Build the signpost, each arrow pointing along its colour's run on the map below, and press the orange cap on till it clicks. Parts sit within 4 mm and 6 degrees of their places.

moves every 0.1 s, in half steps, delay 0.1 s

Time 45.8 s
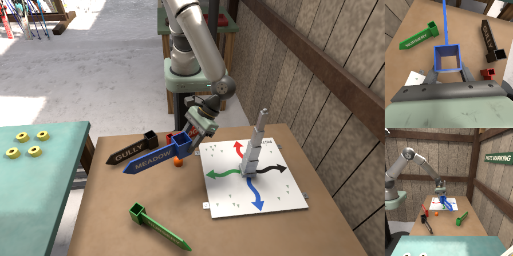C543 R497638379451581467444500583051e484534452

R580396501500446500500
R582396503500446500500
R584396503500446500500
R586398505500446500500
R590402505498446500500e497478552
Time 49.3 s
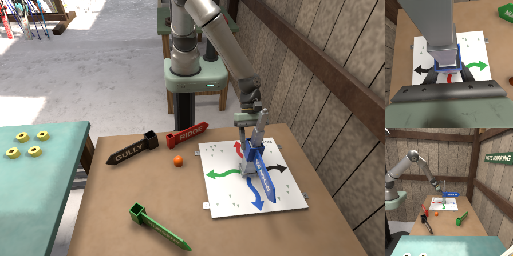C543 R555650384507580440401500489051e495538447

hold
R502508500
R502518498
R500528498
R500532500
R502548500e502538470
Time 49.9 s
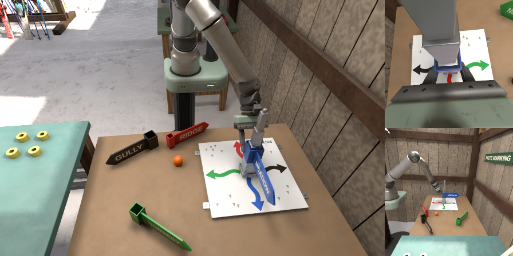C543 R555653384507580440401500489051e496540445

R500560500e502548462
R500556500e504544468
R500542500e503532478
R500526500e501522486
R500516500500500500526
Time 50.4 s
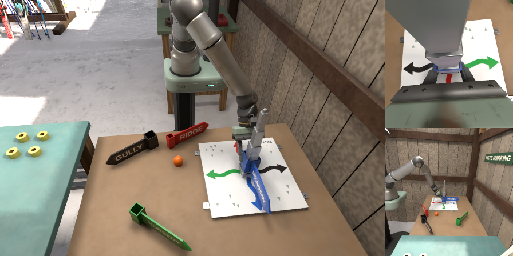C543 R555667384507580440401500489051e497550437

R500506500
hold
hold
hold
hold
R497482514
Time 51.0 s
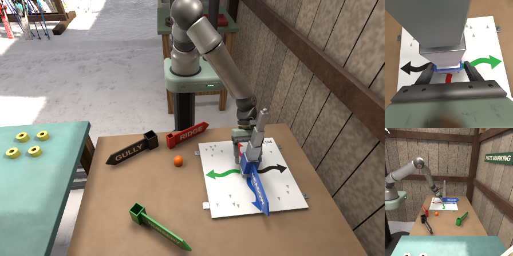C543 R555669384507580440401500489077e497552436

R494462532500502500500
R487444551500514500500
R478442567502530500500e507442545
R468462572502548500500e518462533
R458486570502564500478e529484516
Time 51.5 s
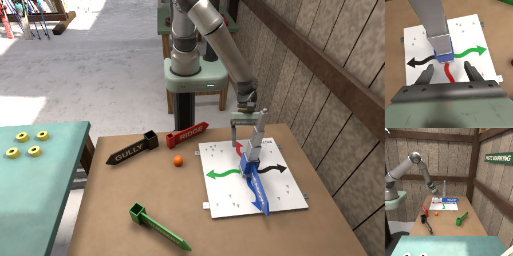C543 R551657397498580440400500504077e497541444

R458498568502572500500e534496506
R454500567502574500500e530502502
R452500565502574500500e520504501
R448500561502574500500e510504499
R441500553502574500500e498504498
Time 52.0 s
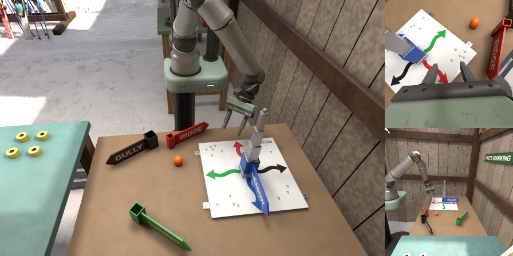C543 R539657415462581456425501566055e504539447

R431500542502574500500e484502497
R420500529500574500500e468500496
R413498517500572500500
R402498500502570498500
R393498485500570498500
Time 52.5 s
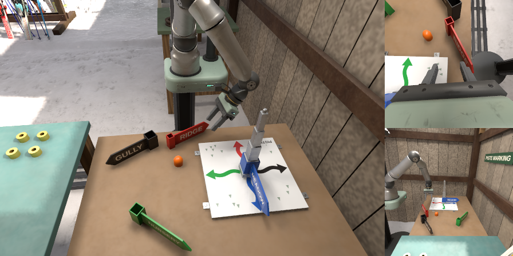C543 R517656423443582491485500599055e498539446

R387498475500568500500
R390498469500564500500
R390498465500562498500
R390498463500560498500
R398500468500556500500e432524496
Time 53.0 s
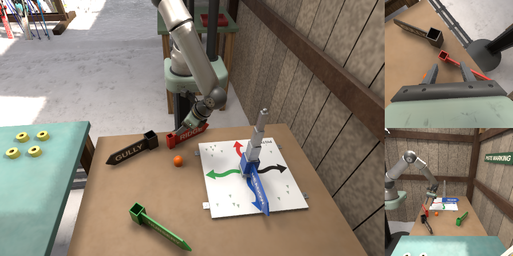C543 R487656415450583526546500589055e479540447

R407506474500552500500
R421516485500542500500
R436524496498530502500
R456528503498518502500
R473526508500508500500
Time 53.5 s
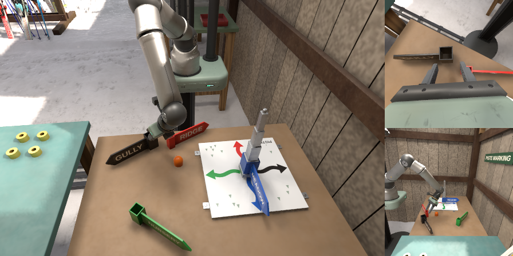C543 R465659411464583544578500563055e464547446

R487520509500502500500
R494512506
R498504502500500500500
hold
R500500500
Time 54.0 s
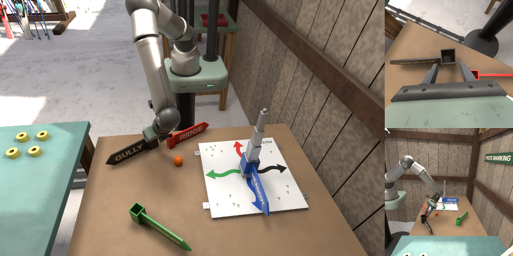C543 R462663413466583545579500561055e461549445

hold
R498504500
R498518504
R496534508
R493546510
R493550510
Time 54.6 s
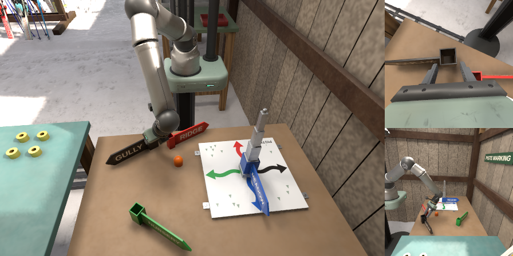C543 R461669414466583545579500561055e461551444

R494540508
R496528506
R498516504
R500510502
R500504500
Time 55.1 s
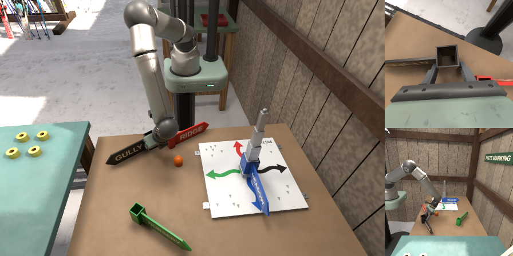C543 R460677415466583545579500561055e460557440

hold
hold
R500500500500500500460
R500500500500500500460
R500500500500500500460
R500500500500500500490
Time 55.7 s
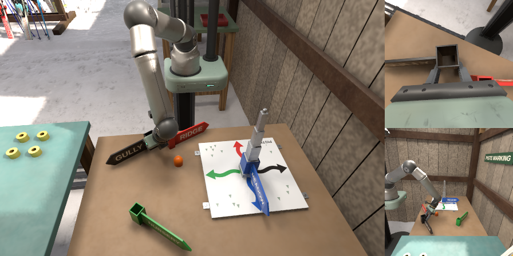C543 R460677415466583545579500561042e460557440

R500496500500500500490
R500478500500500500490
R500452498500498500500
R508420492500490500500
R521398485500478500500
R536394472500462502500
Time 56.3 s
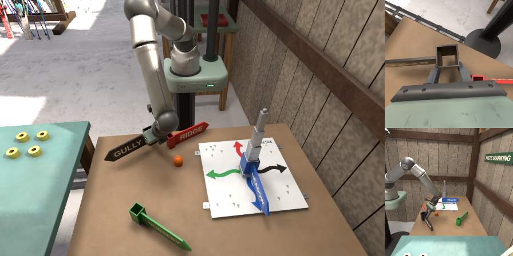C543 R460667415465583543577500564043e461550444

R546400461500448502500
R557404453500438500500
R563406450500432500500
R567410446500430502500
R567410446500430502500
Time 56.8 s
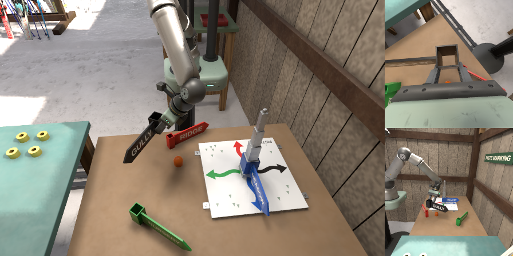C543 R474639404448583520535500594043e472534455

R567410446500430500500
R569410446500430500500
R571410446500432500500e512474537
R573410446500432500500e506476534
R573412448498430500500e504478534
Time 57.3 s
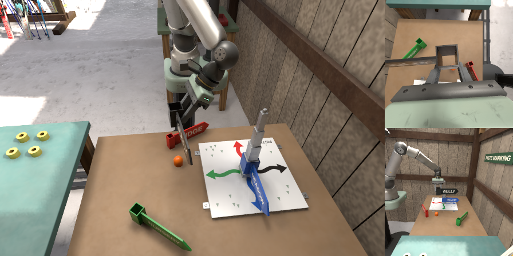C543 R494614389447583483469500595043e479524465

R581416453498428500500
R588428463500430500500
R600442474500430500500
R611460493498430500500
R616474507498432498500
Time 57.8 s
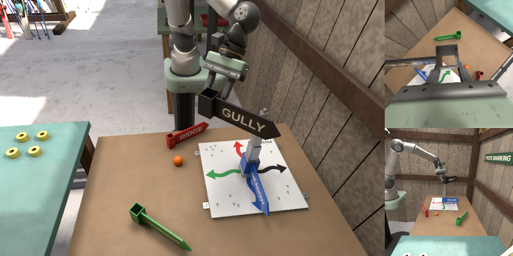C543 R517593378469583453416499554043e480520472

R613492519500438498500
R601506524500448500500
R585510525500460500500
R569508522500470498500
R547506517500478498500
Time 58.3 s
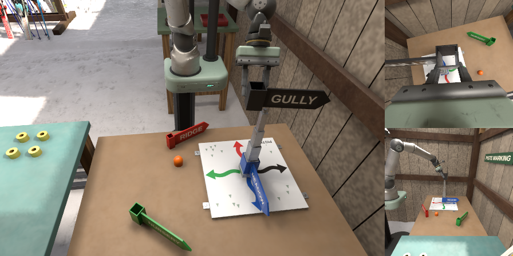C543 R546591382498583444400499503043e480520472

R531504512500484498500
R520502505500490500500
R510502503500496500500
R504500500
hold
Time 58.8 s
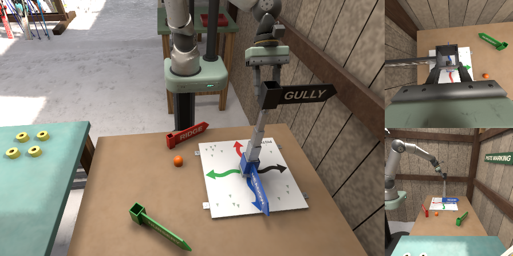C543 R555592385506583444401499489043e481521470

hold
hold
hold
hold
R500518502
R500540502
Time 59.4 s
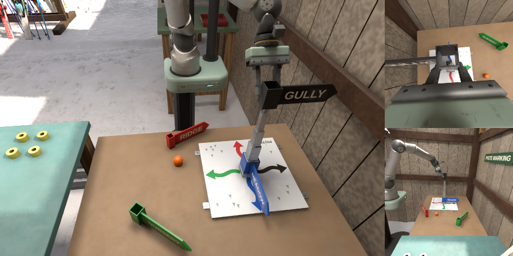C543 R555593385506583444401500489043e481521470

R500564500
R500584500
R500596500
R500598502
R500590502
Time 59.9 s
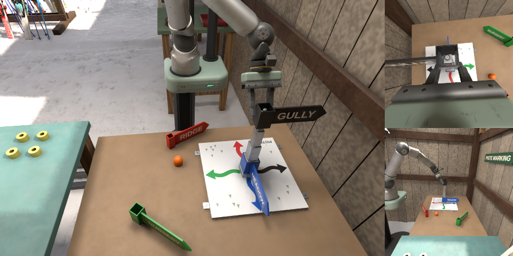C543 R555614385506583444401500489043e483525463

R502576500e508528460
R500558500
R500542502
R500526502
R500514500
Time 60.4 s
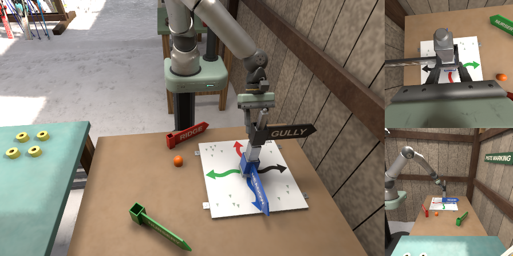C543 R555631385506583444401500489043e486531454

hold
R500500500
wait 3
R500508500
R500518500
R500528500
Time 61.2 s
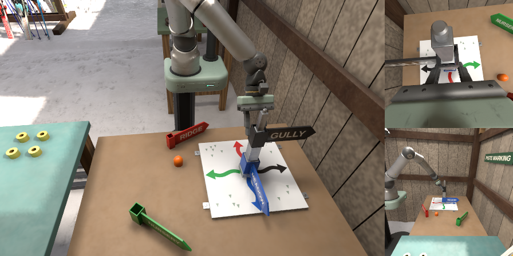C543 R555633385506583444401500489043e486533453

R500534500
R500548500
R500560500
R500554500e504534470
R500540502e499528476
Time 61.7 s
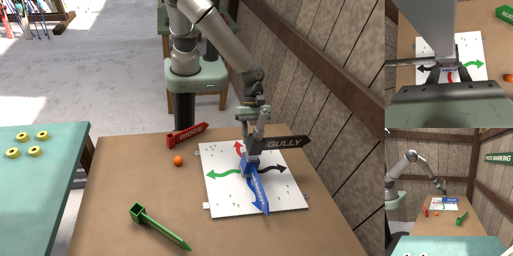C543 R555645385506583444401500489043e489538447

R500526500
R500516500500500500526
R500506500
hold
hold
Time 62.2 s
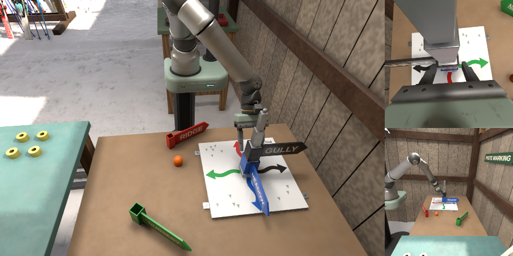C543 R555652385506583444401500489069e489543443

hold
hold
R499480514
R492458530500498500500
R466446534498492500500
R434452528498484500500
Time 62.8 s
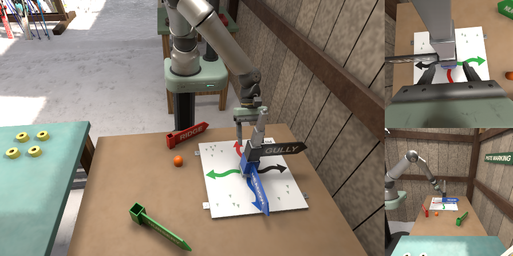C543 R553646390507583444401500488069e488539447

R403476510498474500500e424458562
R386504493498470500492e411484545
R379518483500468500500e410498535
R379518483498466498500
R379520483498466498500
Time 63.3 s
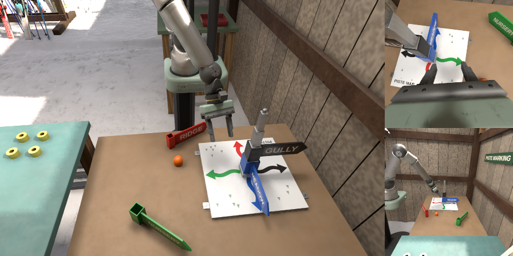C543 R525643389522581446407500462061e468530461

R379520485498468500500
R379518483498468500500
R377518481498468498500
R381520475498468498500e464522498
R384518469498470498500e469530484
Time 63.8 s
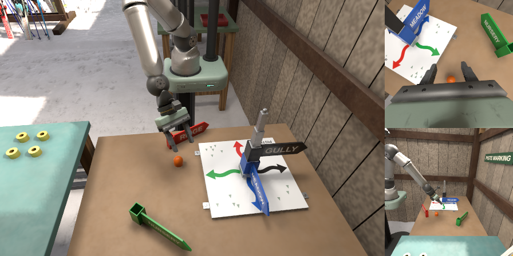C543 R491649385539580454424500435061e452533468

R391518455498472498500
R393516441500474498500
R404516424500480498500
R419514409500484500500
R434512394498490500500
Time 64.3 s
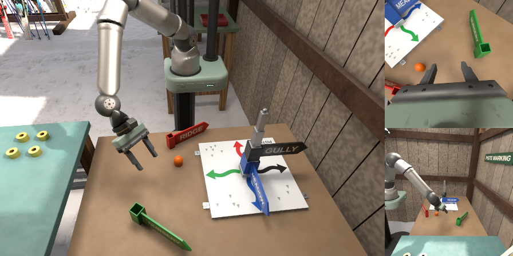C543 R462653368550579464442501419061e443546459

R451512387498494500500
R470520394
R490528407498498500500
R506530436
R514528461
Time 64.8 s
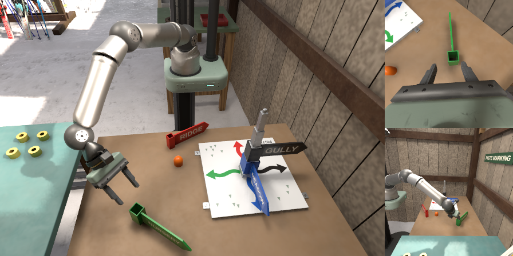C543 R452659342552579468447500415061e445572440

R513518479
R507512488
R504504496
hold
hold
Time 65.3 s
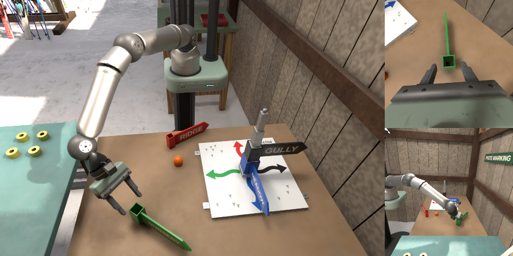C543 R454663338552578467446500416061e447580437

hold
R504518496
R508536494
R512548493
R510546493
R508540494
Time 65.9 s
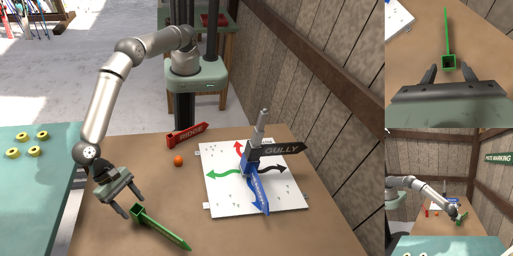C543 R456670337552578467446500416061e447585435

R506528494
R504516496
R504510498
R502504500
hold
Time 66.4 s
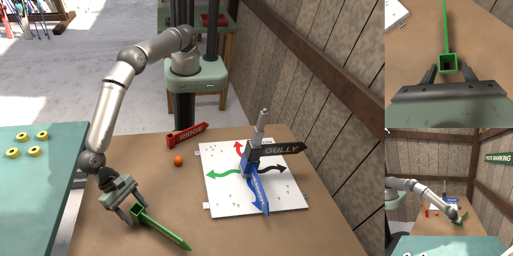C543 R458677336552578467446500416061e448591433

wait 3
R500500500500500500460
R500500500500500500460
R500500500500500500460
hold
hold
R500500500500500500460
